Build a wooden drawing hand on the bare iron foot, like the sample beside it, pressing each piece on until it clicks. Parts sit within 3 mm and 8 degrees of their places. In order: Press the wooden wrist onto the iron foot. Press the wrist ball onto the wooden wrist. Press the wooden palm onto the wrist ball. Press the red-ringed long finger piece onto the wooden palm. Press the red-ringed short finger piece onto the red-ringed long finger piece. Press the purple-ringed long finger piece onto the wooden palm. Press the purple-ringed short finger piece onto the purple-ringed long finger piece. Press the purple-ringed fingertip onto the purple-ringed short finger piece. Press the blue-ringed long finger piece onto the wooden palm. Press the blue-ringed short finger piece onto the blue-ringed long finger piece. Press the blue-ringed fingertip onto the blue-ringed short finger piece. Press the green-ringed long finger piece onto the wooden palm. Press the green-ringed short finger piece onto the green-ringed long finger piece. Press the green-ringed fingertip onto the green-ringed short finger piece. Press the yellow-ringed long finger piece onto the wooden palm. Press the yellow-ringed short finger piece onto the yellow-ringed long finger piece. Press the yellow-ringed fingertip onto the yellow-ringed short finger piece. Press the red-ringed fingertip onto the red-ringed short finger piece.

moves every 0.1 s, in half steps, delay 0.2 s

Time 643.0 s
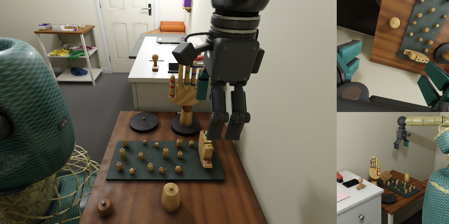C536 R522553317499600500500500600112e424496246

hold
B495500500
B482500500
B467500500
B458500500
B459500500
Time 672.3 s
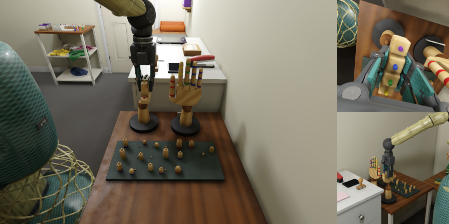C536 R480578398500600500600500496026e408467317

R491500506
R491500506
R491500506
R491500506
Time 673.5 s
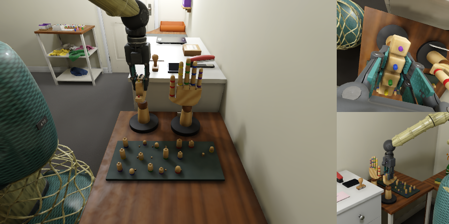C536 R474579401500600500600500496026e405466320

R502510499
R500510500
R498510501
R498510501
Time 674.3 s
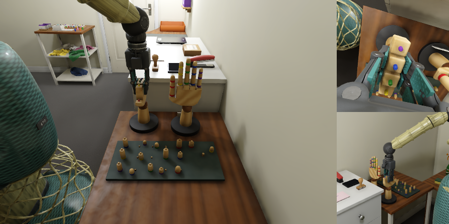C536 R475583401500600500600500496026e408467321

R498520501
R500524500
R500500500
hold
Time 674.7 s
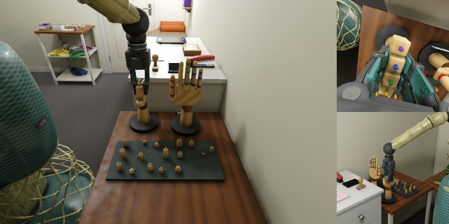C536 R475584402501600500600499496026e407467321

hold
hold
hold
hold
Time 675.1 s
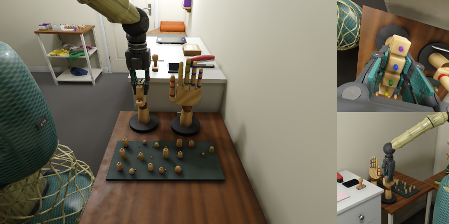C536 R475584401500600500600500496026e407467321

R498500501500500500510
R498500501500500500509
hold
hold
R500498500
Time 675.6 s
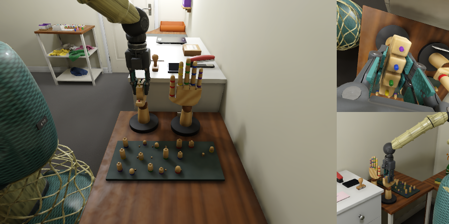C536 R474584401500600500600499496035e407466321

R500488500
R498472501
R498448501e485492483
R501430496500500500497e481492476
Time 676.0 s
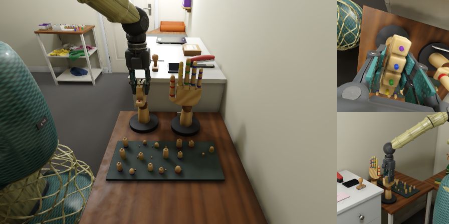C536 R475582401500600500600500496035e405466321

R508432475
R510448452
R519470423e485500438
R527494402e495508427
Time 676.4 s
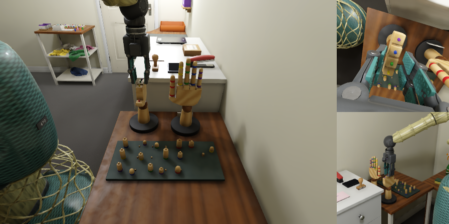C536 R475569398501600500600499496035e401464313

R538514395e506514430
R548528400e517520441
R561546419e537526461
R575562439e555534481
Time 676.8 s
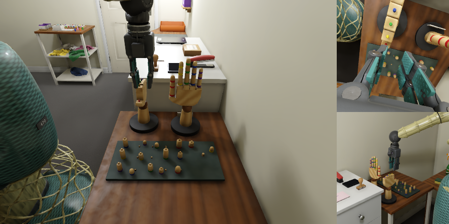C536 R482568378500600501600500497032e402467298

R583572455e567538496
R584578467e574542505
R578586473e575544509
R567590478e569544510
